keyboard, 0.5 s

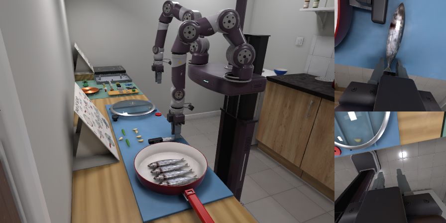R -56 406 1531, 1 100 0, -36 1 93, 35. L 55 535 974, 0 100 0, -36 0 93, 32. Base. Camera 577, 1 39 92, 100 -2 0

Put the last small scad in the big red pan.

L> a1 f15 w1 x18
